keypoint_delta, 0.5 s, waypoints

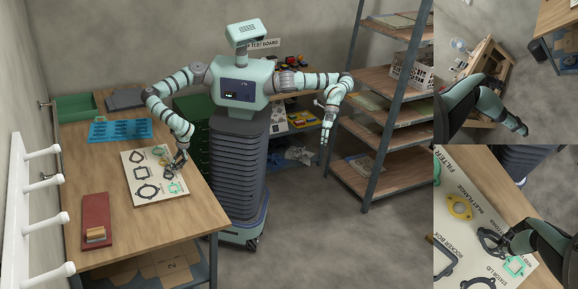R -198 1057 1434, -67 67 -33, 63 74 23, 0, tips 13 36 105, 18 45 106, 4 45 105. L 497 903 1454, 0 100 0, 28 0 96, 81, tips 13 10 103, 18 -89 104, 3 -89 105. Base. Camera 1126, 1 54 84, 100 -1 0

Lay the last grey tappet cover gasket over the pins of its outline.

R500504500500499499500499499t501514495i499490496m500494497 L499500500 B500500500
